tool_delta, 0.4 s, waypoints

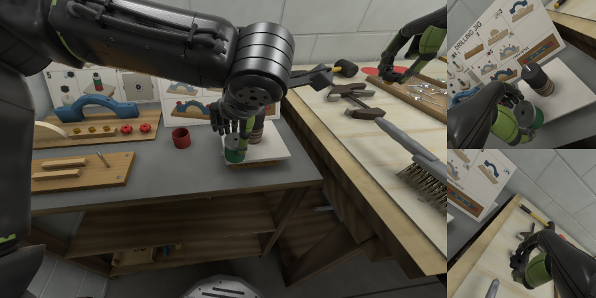R 390 151 396, 0 100 -1, -10 1 99, 27, tips 14 24 125, 24 67 126, 6 66 125, -10 43 55, -22 42 50. L 29 262 299, 0 100 1, 23 1 -97, 60, tips 15 -9 124, 22 -84 126, 4 -85 126, -12 -80 122, -28 -83 110. Base. Head 7 45. Camera 320, 0 70 71, 100 0 0

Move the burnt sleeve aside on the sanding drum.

R500500500500500500485t501515497i499491498m500494498r500500500l500500500 L515487435500500500508t500505500i499496500m500496500r500491500l500492500 B500500500
